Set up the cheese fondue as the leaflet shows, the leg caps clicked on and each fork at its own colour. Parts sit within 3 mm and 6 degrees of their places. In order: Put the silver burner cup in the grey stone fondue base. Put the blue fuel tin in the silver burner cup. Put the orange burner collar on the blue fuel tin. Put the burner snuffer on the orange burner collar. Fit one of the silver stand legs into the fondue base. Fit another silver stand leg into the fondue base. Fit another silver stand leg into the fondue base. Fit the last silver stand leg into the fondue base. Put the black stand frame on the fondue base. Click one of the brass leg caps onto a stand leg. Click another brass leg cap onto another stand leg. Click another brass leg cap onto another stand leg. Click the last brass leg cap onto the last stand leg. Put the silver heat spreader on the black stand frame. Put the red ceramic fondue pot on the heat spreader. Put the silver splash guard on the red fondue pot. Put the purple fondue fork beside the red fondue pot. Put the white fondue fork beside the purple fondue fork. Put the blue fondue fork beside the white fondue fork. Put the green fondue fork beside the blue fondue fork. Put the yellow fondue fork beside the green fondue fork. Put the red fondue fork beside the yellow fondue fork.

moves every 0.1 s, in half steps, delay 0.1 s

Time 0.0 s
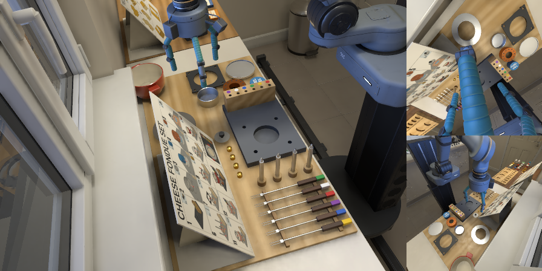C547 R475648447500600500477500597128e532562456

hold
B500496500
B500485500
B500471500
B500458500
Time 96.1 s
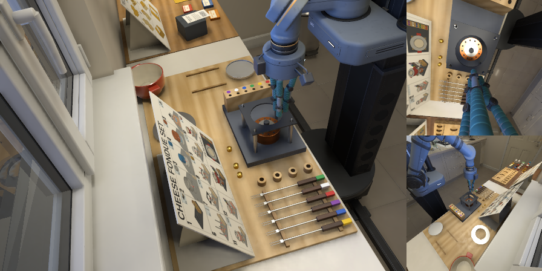C547 R532671425499600499534501594014e545566473

R524530505500502498500
R508522502
R502512500
hold
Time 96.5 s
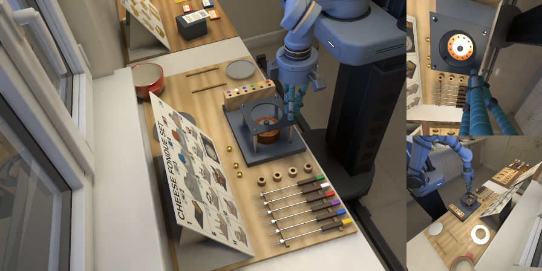C547 R538677426500600500536500593014e548567471

hold
hold
hold
R500506500
R500512500
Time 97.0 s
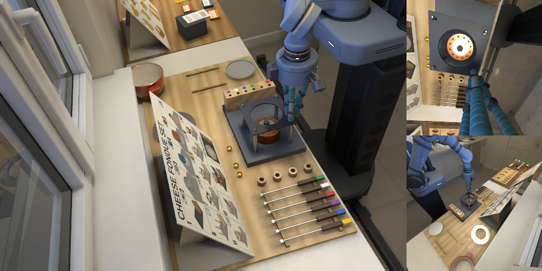C547 R538677426500600500536500593014e548567471

R500516500
R500516500
R500514500
R500512500
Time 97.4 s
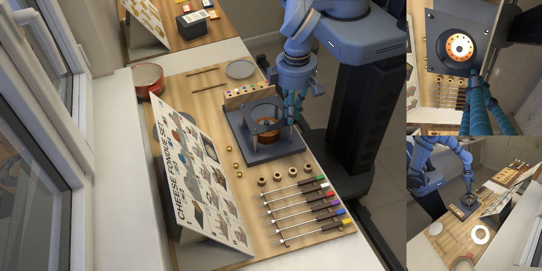C547 R538681426500600500536500593014e547568469

R500510500
R500512500
R500508500
R500502500
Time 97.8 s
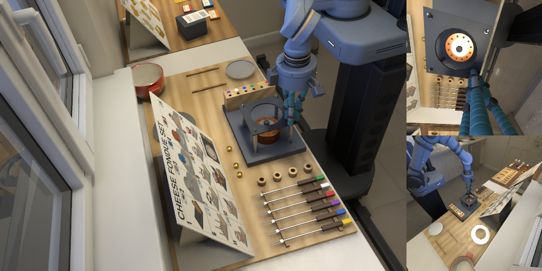C547 R538681426500600500536500593014e547569469

R500500500
hold
hold
hold
R500500500500500500514
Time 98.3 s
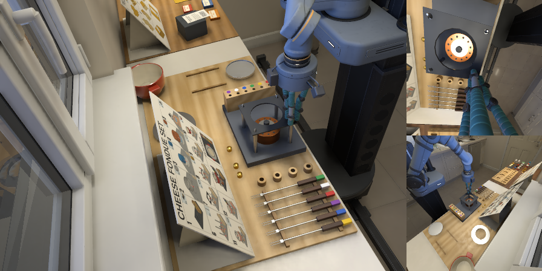C547 R538681426500600500536500593014e547569469

hold
hold
hold
hold
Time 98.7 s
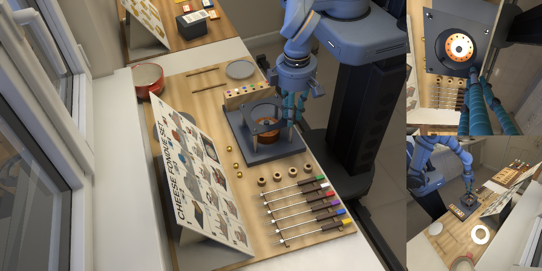C547 R538681426500600500536500593029e547569469

hold
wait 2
R500488500
R498476498
R496462498500502500500
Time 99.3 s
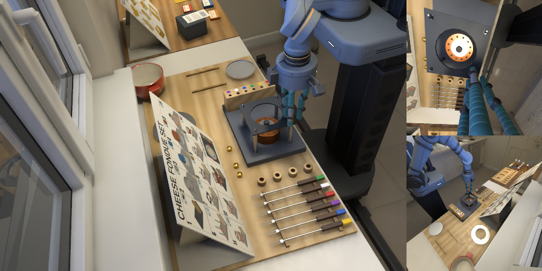C547 R538680426500600500536500593029e547568469

R490452497500504500500
R473456489500508500500
R455470484500512500500
R435492475502518500500
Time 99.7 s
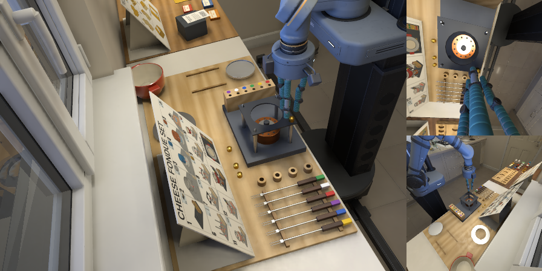C547 R534670424500600499541501591029e547565473

R418512470502522500500
R408526467500526500500
R404530465498528500500
R406532467498526502500
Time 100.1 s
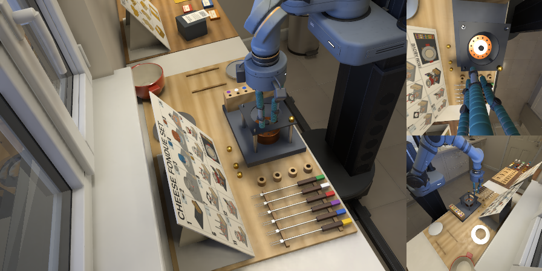C547 R516673418501600500556499583029e538570466

R410534469498524502500
R425544474498522502500
R443558479498516502500
R465572486498510504500
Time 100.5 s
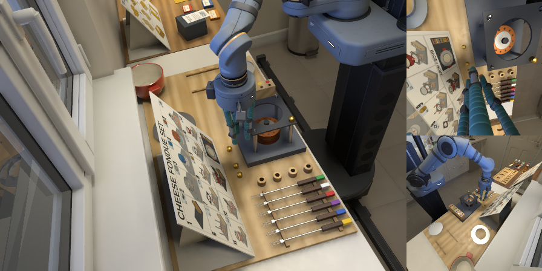C547 R498682412501600500570499572029e527581457

R484582493
R494578496498502502500e488550491
R500568498
R500550500
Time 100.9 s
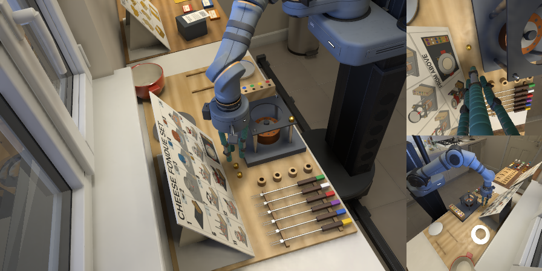C547 R495698410501600500572499569029e522593452

R502532500
R502514500
hold
hold
